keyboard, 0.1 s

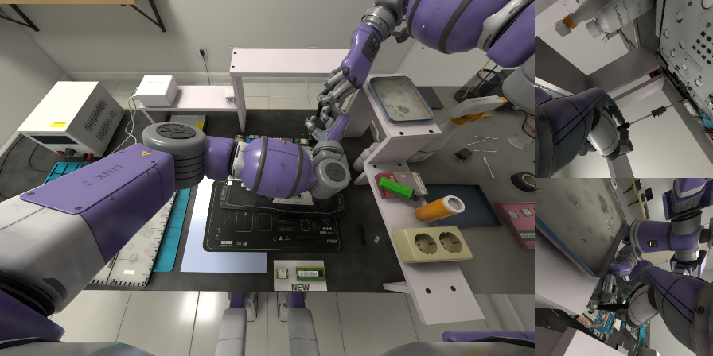R 140 298 379, -57 82 10, -15 2 -99, 5, tips 15 37 123, 24 59 125, 6 55 125, -10 43 56. L 134 359 385, -43 11 89, -89 9 -44, 2, tips 18 -35 106, 19 -60 108, 6 -44 74, -10 -40 65. Base. Head 0 63. Camera 501, 0 89 46, 100 0 0

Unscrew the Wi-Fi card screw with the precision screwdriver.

R> x5 L> f1 x2 index 0 2 0
